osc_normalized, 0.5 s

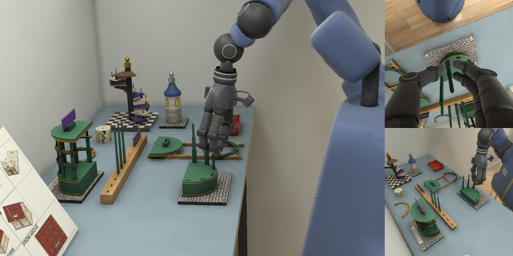R 439 52 919, 11 10 -99, -3 99 10, 18, tips 0 -21 177, 15 18 178, -15 20 178. Base. Camera -379 1403 1543, 52 -79 -34, -84 -54 -4

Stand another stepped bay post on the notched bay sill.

[0.048, 0.018, 0.421, -0.010, -0.001, -0.015, 0.76, 0.000, 0.000, 0.000, 0.000, 0.000, 0.000, 0.000, -0.007, -0.001, 0.000, 0.000, 0.000]
